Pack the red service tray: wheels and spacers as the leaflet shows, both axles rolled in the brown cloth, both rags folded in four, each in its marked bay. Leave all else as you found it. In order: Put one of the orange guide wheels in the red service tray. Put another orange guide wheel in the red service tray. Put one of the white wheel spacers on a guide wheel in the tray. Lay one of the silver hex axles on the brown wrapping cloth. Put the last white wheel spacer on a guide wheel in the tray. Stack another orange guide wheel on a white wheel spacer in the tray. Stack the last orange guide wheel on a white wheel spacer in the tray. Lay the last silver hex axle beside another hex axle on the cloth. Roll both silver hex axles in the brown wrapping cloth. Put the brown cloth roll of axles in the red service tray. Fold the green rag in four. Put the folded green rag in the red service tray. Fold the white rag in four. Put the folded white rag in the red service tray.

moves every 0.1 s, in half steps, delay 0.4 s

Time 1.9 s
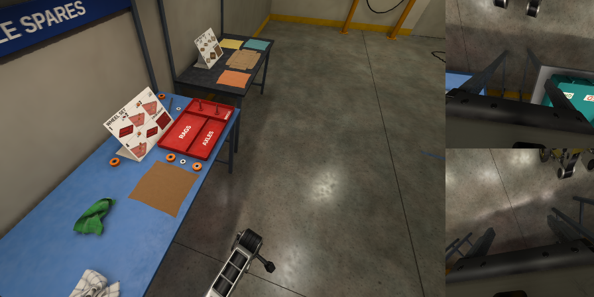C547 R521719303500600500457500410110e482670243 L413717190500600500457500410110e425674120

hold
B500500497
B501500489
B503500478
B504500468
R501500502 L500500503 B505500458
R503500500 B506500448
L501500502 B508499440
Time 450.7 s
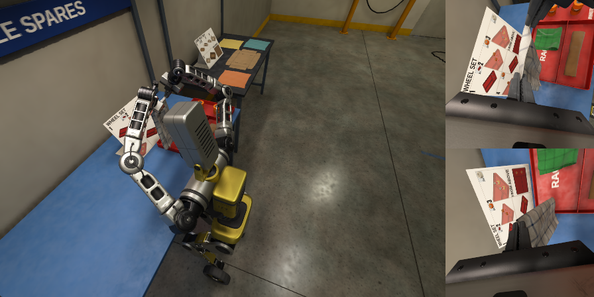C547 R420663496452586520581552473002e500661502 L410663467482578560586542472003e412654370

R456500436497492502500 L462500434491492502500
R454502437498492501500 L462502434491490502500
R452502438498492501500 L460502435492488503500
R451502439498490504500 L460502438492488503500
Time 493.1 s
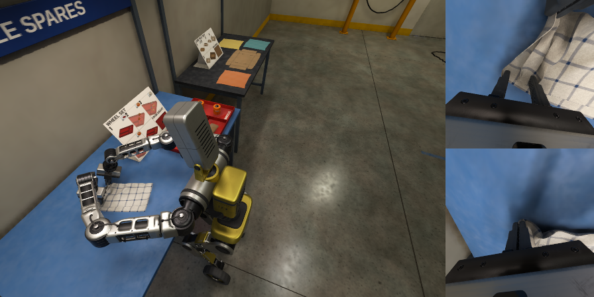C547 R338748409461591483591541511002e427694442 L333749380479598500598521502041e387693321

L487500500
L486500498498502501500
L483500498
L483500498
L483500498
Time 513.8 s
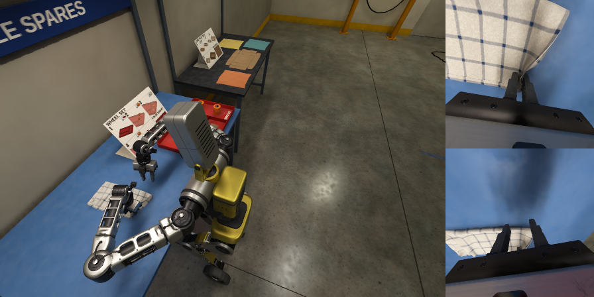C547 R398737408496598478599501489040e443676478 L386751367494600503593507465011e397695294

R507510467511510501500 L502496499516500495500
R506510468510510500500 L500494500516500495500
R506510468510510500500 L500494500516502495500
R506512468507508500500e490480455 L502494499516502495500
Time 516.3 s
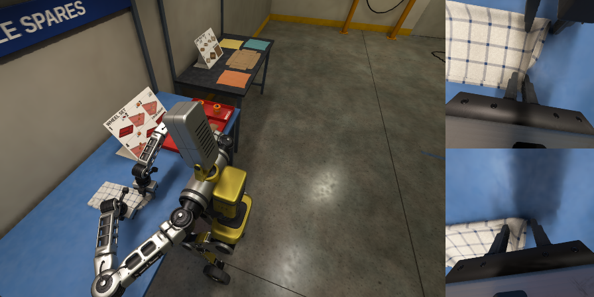C547 R401750389494600494598504479045e434670453 L386748367504594534593508465011e408698280

R500506500
R500508500
hold
hold
R500504500
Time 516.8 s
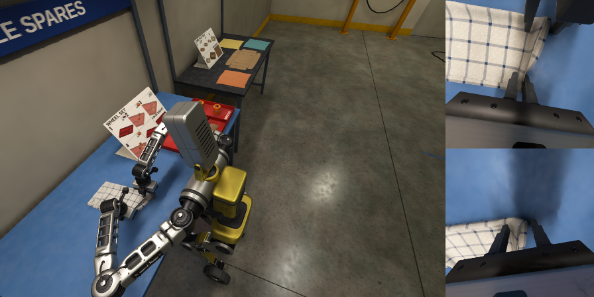C547 R400750389494600494598504479045e434670453 L386748367504594534593508465011e408698280

hold
R500506500
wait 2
R497506500500500503486
R491504502
R484504505501500504500
hold
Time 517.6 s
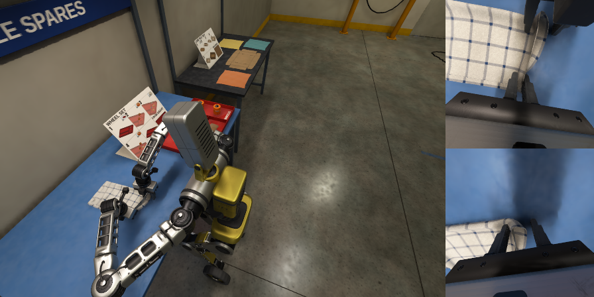C547 R400751389495600494598504478045e434671453 L386748367504594534593508465011e408698280

hold
hold
hold
hold
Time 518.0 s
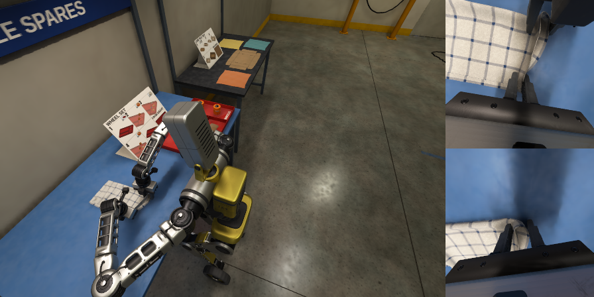C547 R400751389494600494598505479032e434671453 L387748367504594534593508465011e408698280

R490504503501500502490
R482502503501500502490
R487502503500500503495
R494502502
R498502501500500500500
hold
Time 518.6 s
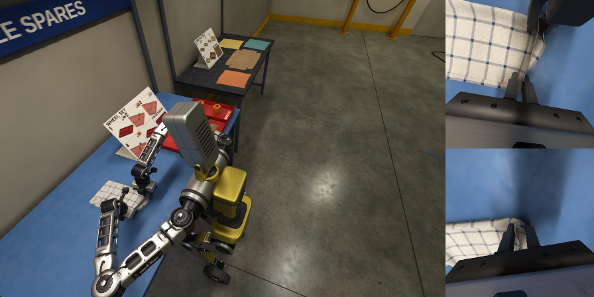C547 R398751389494600495598505479021e433671452 L386748367504594534593508465011e408698280

hold
hold
hold
R496502501500500500492
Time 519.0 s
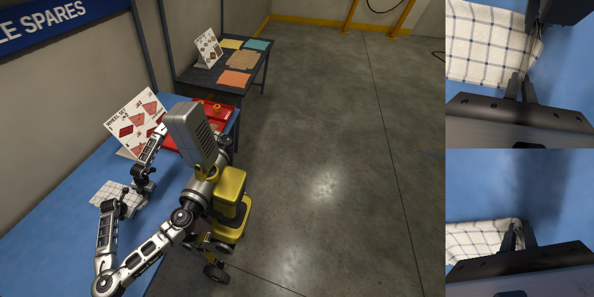C547 R397751390493600495598506479016e433671452 L386748367504594534593508465011e408698280

R491504502500500500492
R492504503
hold
R498504501500500500495
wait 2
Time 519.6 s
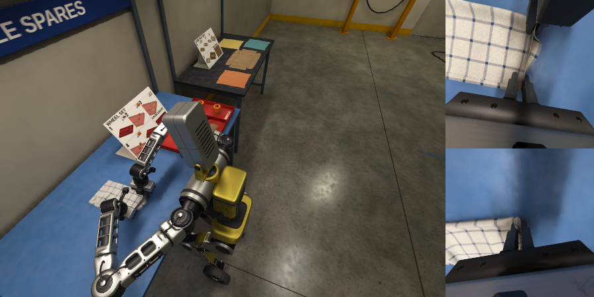C547 R396751390493600495598506479008e433671452 L386748367504594534593508465011e408698280

hold
R498494504 L498490501500502500500
R496482505500498500500 L495480504502504499500
R495466509500498503500 L493468508501502502500
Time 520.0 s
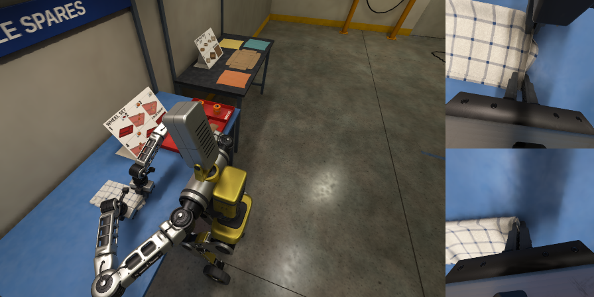C547 R396751390493600495597506479003e433672452 L386748367504594534593508465011e408698280

R491456512500498507500 L493460510
R491452512500498507500 L495458509502500503500
R491452512500498507500 L492458509502498503500
R491452512503498508500 L493458510501498504500
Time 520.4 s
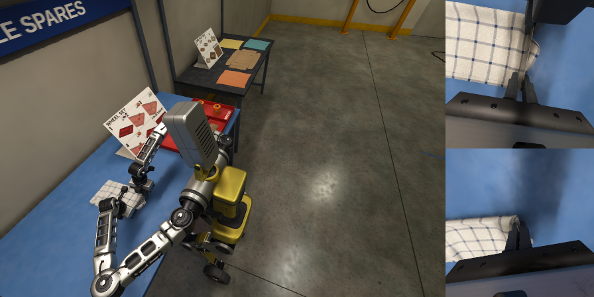C547 R395748390492600494598506479003e433671453 L386746367505594534593508464011e408698280

R491454515503500508500 L493456513501498504500
R491454517502500509500 L492456516502498503500
R490454520503500510500 L492456519504498505500
R491456522503500510500 L493458520502498506500
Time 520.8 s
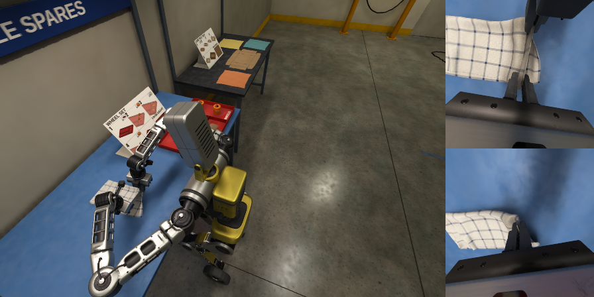C547 R393738393487599495597512481003e437666455 L384736369502594535593511464011e406695282

R491456522503500510500 L493456520502498506500e489476516
R493456523503500510500 L494456522503498508500
R493456523503500510500 L493456520503498508500
R491456522505502509500 L493458520502498506500
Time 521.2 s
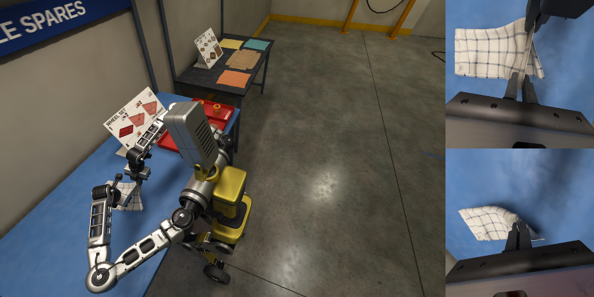C547 R391728397480598497596519481003e440660458 L383727373498593537593515466011e404693285

R491456522505502509500 L493458520504498505500
R491456522503500510500 L493456520504498505500
R491454522503500510500 L495456519503498508500
R493456523503502510500 L493456520503498508500
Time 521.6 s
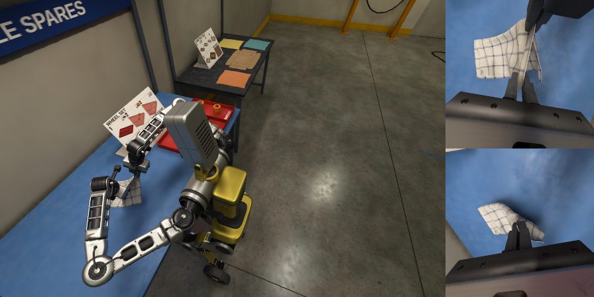C547 R389718402472596499595527481003e445655461 L381717378493592539592520468011e401688289

R493456523503502510500 L493456520502498506500
R494458525505500509500 L496458524502498506500
R495458526503500508500 L500460526502498506500
R501460527502502506500 L502460526504498505500
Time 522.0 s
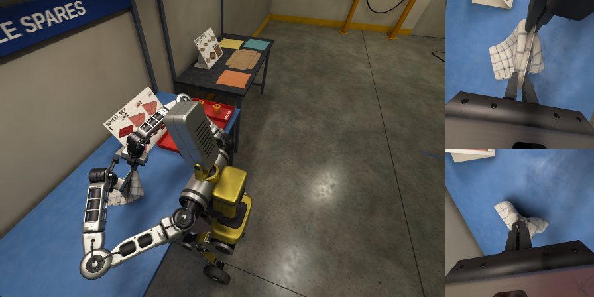C547 R388708406465594501592534481003e449652463 L380707383488591541592525470011e399684293

R506462531502502506500 L505462529504500505500
R506462534 L509464531504500505500
R506464534502502503500 L510464533504498505500
R508464534504502505500 L509464531505498504500
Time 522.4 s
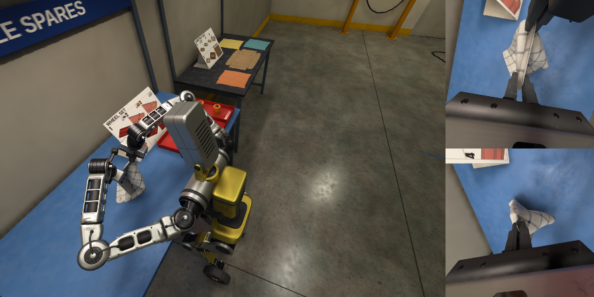C547 R386699412460591503590540482003e453648466 L379698388484589542591530472011e397680299

R508464534 L509464531505500504500e500472526
R508464534502500503500 L508464534504500505500
R508464534502502503500 L508464534
R508464534502502503500 L509464531504500505500
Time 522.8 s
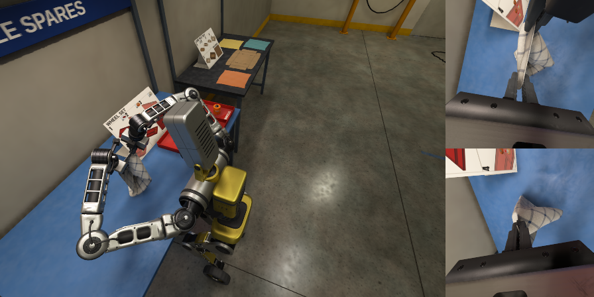C547 R388692418457590505588543481003e458647470 L381691394481588544591533473011e395675305

R508464534501502504500 L509464531504498505500
R508464534502502506500 L509466531504498505500
R508466534 L509466531504500505500
R505472526 L507472525
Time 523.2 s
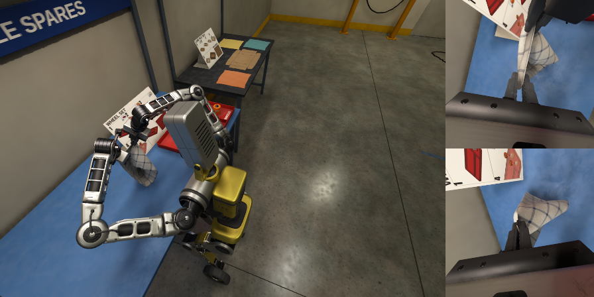C547 R390683426454589507587546481003e463645474 L383682402479586546590536474011e395669312

R503482518501500502500 L505482516501500502500
R502492509 L500490507
hold
R498500501 L499500498
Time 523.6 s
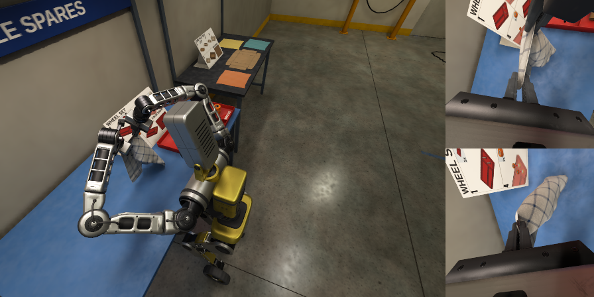C547 R391675433452587508585549481003e468644477 L385675409476584549588540476011e395664319

hold
hold
hold
hold
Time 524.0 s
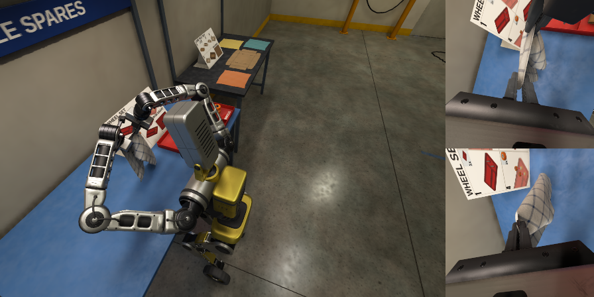C547 R392673435452587508585549481003e469644478 L385673411475584549588540476011e396662321

hold
hold
hold
hold
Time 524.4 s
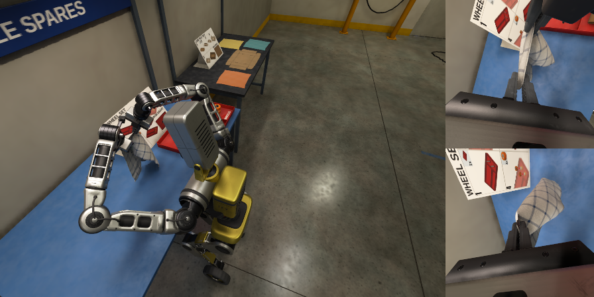C547 R392673435451587508585549481003e469644478 L385673411475584549588540476011e396662321

hold
hold
hold
hold
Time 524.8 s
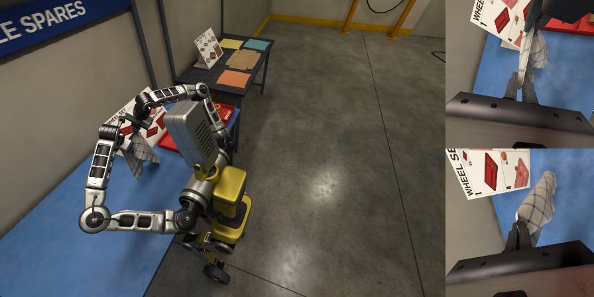C547 R392673435452587508585549481003e469644478 L385673411475584549588540476011e396662321

hold
hold
hold
hold
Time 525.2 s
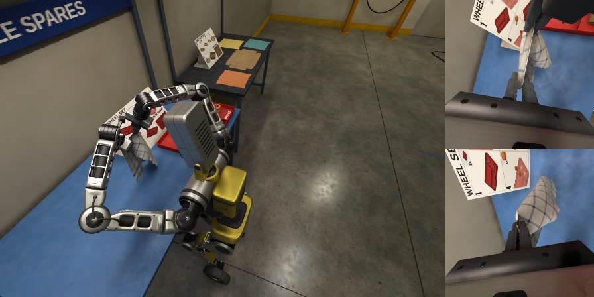C547 R392673435452587508585549481003e469644478 L385673411475584549588540476011e396662321

hold
hold
hold
hold
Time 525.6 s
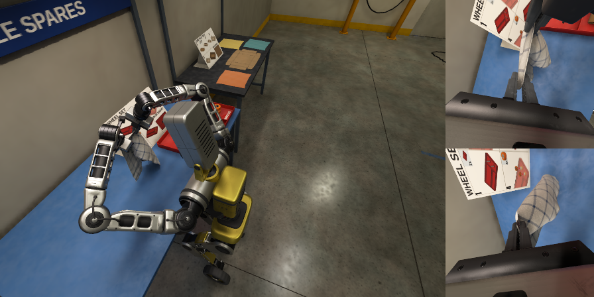C547 R392673435452587508585549481003e469644478 L385673411475584549588540476011e396662321

hold
hold
hold
hold
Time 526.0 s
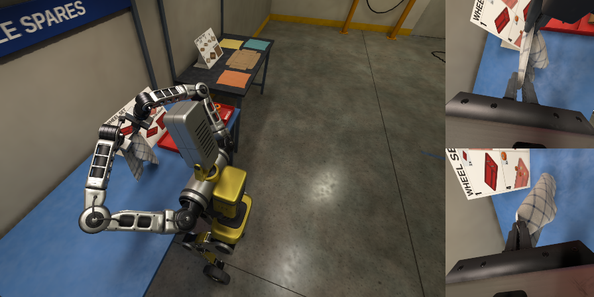C547 R392673435452587508585549481003e469644478 L385673411475584549588540476011e396662321

hold
hold
hold
hold
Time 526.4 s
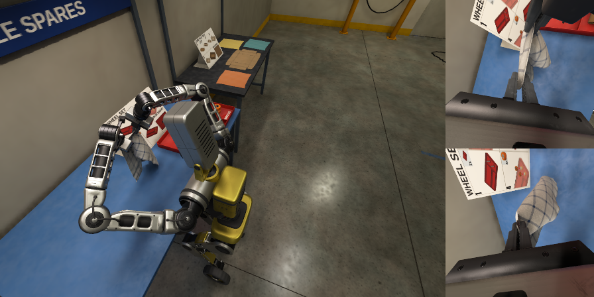C547 R392673435452587508585549481003e469644478 L385673411475584549588540476011e396662321

hold
hold
hold
hold
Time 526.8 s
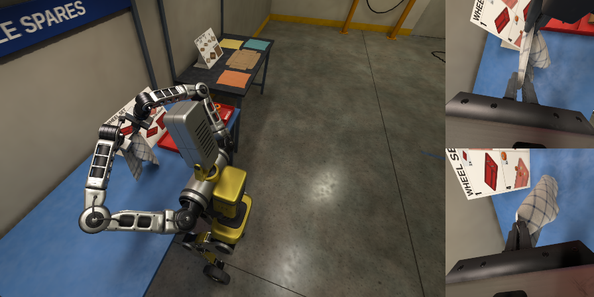C547 R392673435452587508585549481003e469644478 L385673411475584549588540476011e396662321

R508498497501498502500 L512500496501496502500
R515496493501496502500 L522498493501490502500
R523496490501492502500 L533494487500486500500
R524498489500486500500 L539492485500484497500
R527498489500484500500 L540492487500484497500
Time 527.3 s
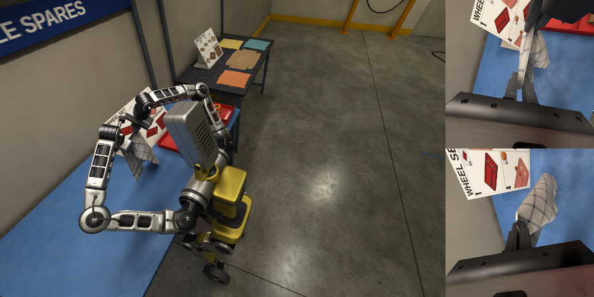C547 R392673435452587508585549481003e469644478 L385673411475584549588540476011e396662321

R527500489500486500500 L541492488499484498500
R527500486500486500500 L543492487499484498500
R527502486500486500500 L543492487499484498500
R527504486500486500500 L541496488499484498500
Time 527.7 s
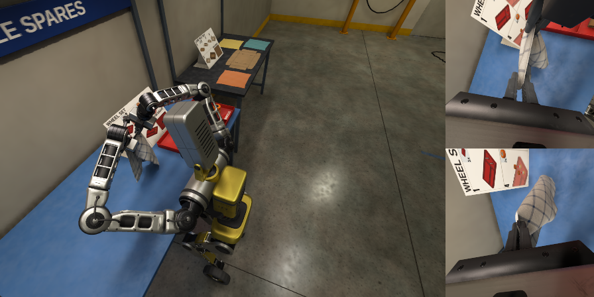C547 R396673433450587506586550487003e472644480 L392672408471583547590540485011e397660320

R527506486502484499500 L541498488500484497500e522476499
R526512485500484497500e515504509 L543502487500484497500
R529516485499484498500 L543506487500484497500
R529518485499484498500 L543508490500484497500
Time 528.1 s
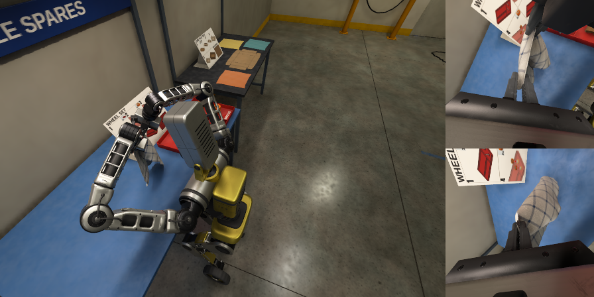C547 R402673430450587500586550496003e475645483 L401670406466584543592539496011e401655320

R527522486499484498500 L541510491500484497500
R522524483500482497500 L535512490499484496500
R516524485500484497500 L527512489499486496500
R502524486500486497500 L513514490499486496500
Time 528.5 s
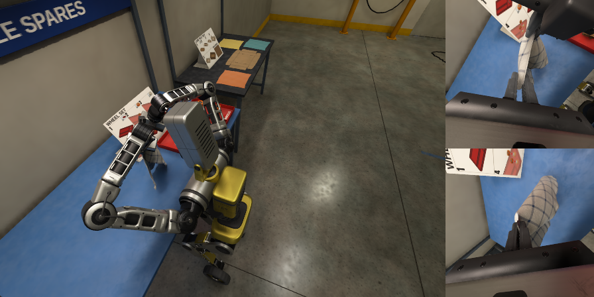C547 R408675427451587495587549507003e478646485 L410670403462584538592538508011e405650320

R490528487499486498500 L501516492500486497500
R480532487500486497500 L488518494498488497500
R474532490500488497500 L481518495498490497500
R469530489500492497500 L475520494498492497500
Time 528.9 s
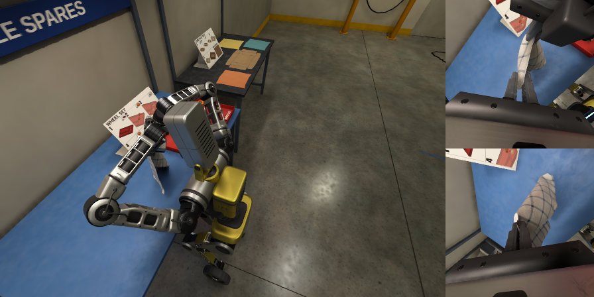C547 R413680424453588488586548517003e478649488 L418673401460585534592536519011e408646321

R467530490500496497500 L471522492498494497500
R467532490500498497500 L470524490499496496500
R470532490 L470524490499498496500
R470532490 L467524490498498497500
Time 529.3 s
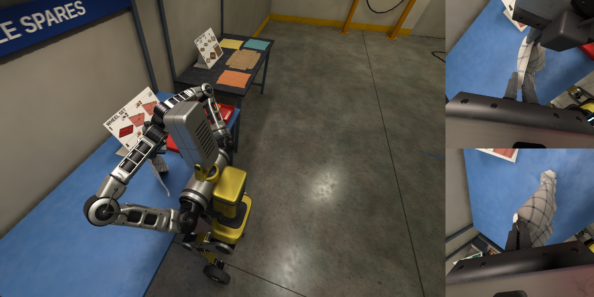C547 R409686421456589484585546526003e474652488 L416677400459587529590533527011e407647321

R467530490500500497500 L470524490
R467530490 L470524490498500497500
R468532492 L469526489499500496500
R468532492502498499500 L469528489499498496500
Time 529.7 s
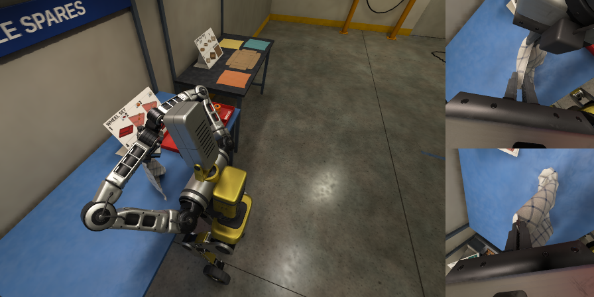C547 R403693419459589482585545527003e467654486 L410682398461588527590531530011e404651318

R468532492502498496500 L469528489500500497500
R468532492 L469528489500500497500
R468532492500502497500 L469530489499500496500
R468532492 L471530489499500496500
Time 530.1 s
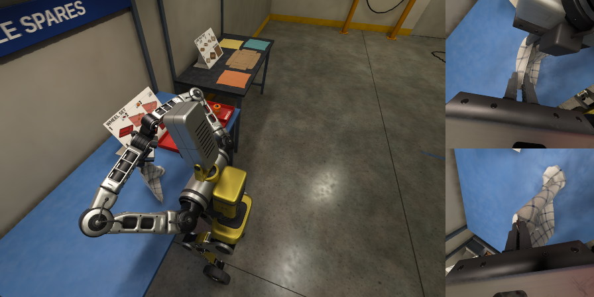C547 R396700416460590482586544527003e461656484 L403688396463590525591529530011e401656315

R468532492502500499500 L469528489500498497500e497518480
R470530490503498498500 L469528489499498496500
R468532492500500497500 L469528489499500496500
R467532493500500497500 L469530489500500497500
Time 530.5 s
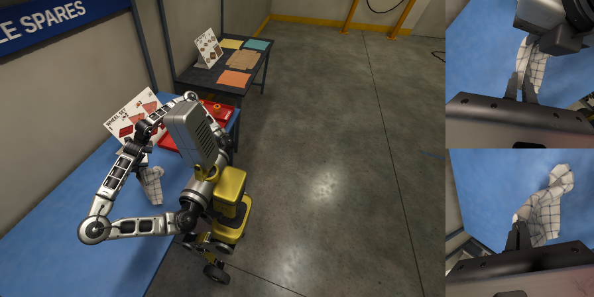C547 R389707414462591482587541528003e455659480 L396695393466591525592526530011e398662311

R468532492 L470530490500500497500
R470532490503500498500 L471528489499500496500
R470532493502500496500 L470528488499500496500
R470532493501500494500 L469530489500500497500
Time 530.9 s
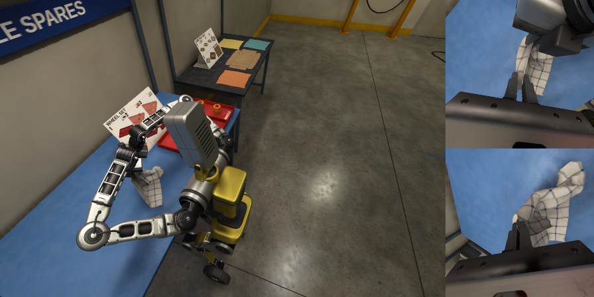C547 R383712412464592483587540529003e449662476 L390700391469592524592523531011e397667308

R471534492 L470532490502500496500
R471534492502500496500 L471532489501500494500
R471534492502500493500 L471532489501498494500
R471534492502500493500 L473530491
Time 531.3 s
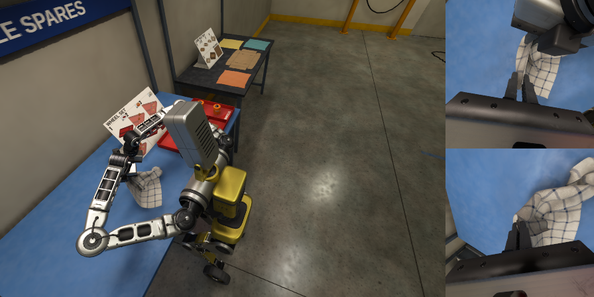C547 R375720410467593483588537529003e443666471 L382708389472593524593520530011e396672305

R472534494501500494500 L473532491500500497500
R472534494501500494500 L473532491501500494500
R471536492502500493500 L470532490501500494500
R471534492502500493500 L471532489501500494500
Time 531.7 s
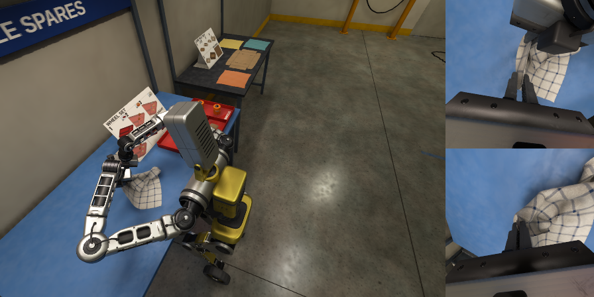C547 R369728408471594484590533529003e438671466 L376716387476594525594516531011e396677302

R474534492502500493500 L473532491501500494500
R472534494502500493500 L474532492501500494500e501510492
R472534494504500492500 L475534491502500496500
R475532494505500491500 L474532490502500496500
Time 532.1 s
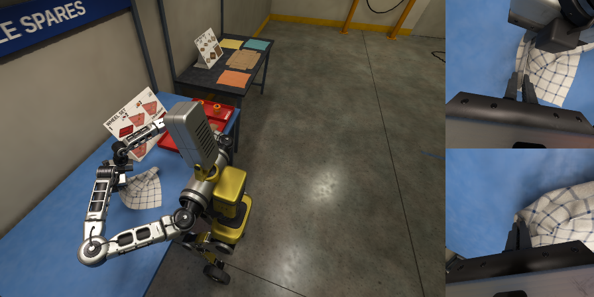C547 R363735406476596484591528530003e433678459 L370723385479595525594512531011e395682301

R476530496504500489500 L474532490502500493500
R479524496504500492500 L480526493
R486518498504502495500 L486518495500500497500
R494508499
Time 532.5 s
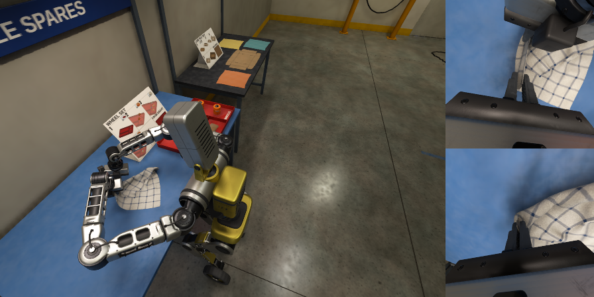C547 R357742404482597486593522530003e429685449 L364731383483595526595508531011e395685300

R498502501500500500500 L500502500
hold
hold
R495502496500500503500 L492504496
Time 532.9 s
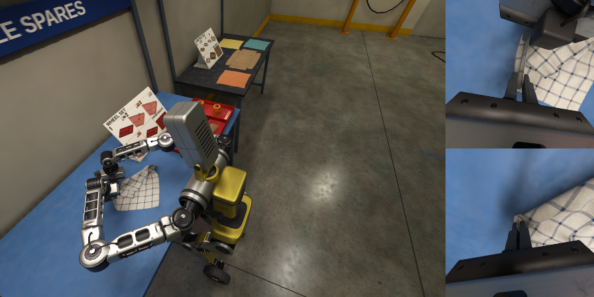C547 R353748403488599488594515530003e427692434 L360737381487595527595504531011e394688300

R489502496498500507500 L484510492497502500500
R482502496496500511500 L477518493496506498500
R479500499495500514500 L472524494494508499500
R476502498495502516500 L471528492494508499500
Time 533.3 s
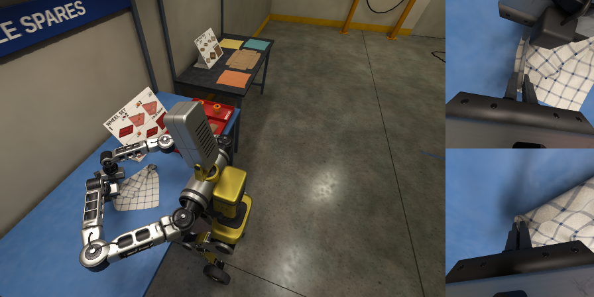C547 R352748403488599488594515531003e427692434 L360737381487595527595504531011e394688300

R477502500495502516500 L472528494494508499500
R478502501495500514500 L472528494494510499500
R480502500497500512500 L472528494493510498500
R484502499497502510500 L479524496494508499500
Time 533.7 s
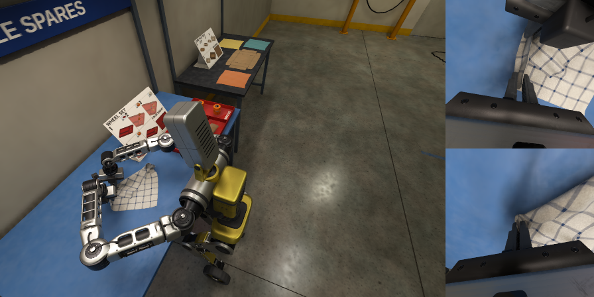C547 R349748402481597486593523530003e427692436 L355741380489596525596504527011e393690302

R490502500498502507500 L486516498496506501500
R496502501498500504500
R497502500 L499502498
hold
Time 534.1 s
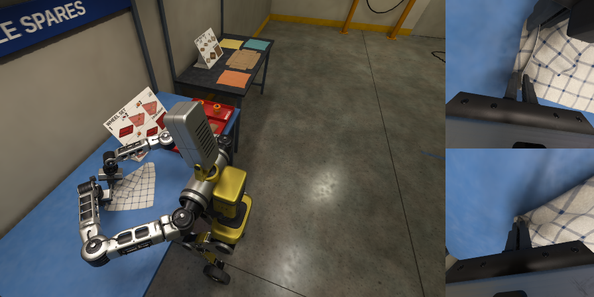C547 R344748402470594483590534528003e427692440 L349747378492597521598504520011e391692305

hold
hold
L490500497495500496519
R500500500 L480498493490500493500
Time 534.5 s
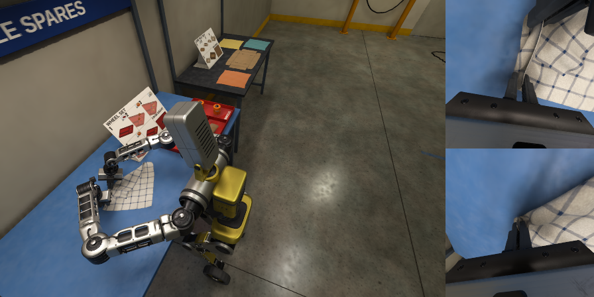C547 R343748403467593482589537527003e427692441 L347749378492598519598504518011e391693307

L470496490488500491500
L466492488490500493500
L470486488492500496500
L479478489
